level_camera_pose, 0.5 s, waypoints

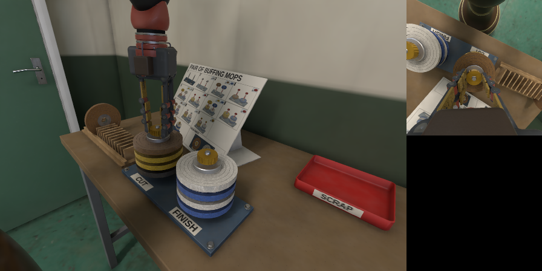R -108 190 437, -1 100 0, -96 -1 30, 38. Base. Camera 344, 2 44 90, 100 -4 0
R473548359499600500404499530038 B500500500

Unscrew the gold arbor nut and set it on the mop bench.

R473547359500600500401500486030
